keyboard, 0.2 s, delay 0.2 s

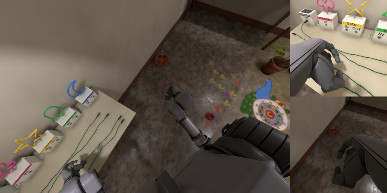R 148 688 280, -45 89 5, 46 19 87, 10, tips 16 29 108, 22 64 110, 5 43 74, -11 40 66, -27 38 60. L -362 689 -118, 7 89 45, 95 -19 24, 10, tips 15 -29 109, 22 -64 109, 5 -44 74, -11 -40 67, -27 -38 60. Base. Head -38 69. Camera 827, 0 93 36, 100 0 0

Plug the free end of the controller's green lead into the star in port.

B 15 -51 -4.0
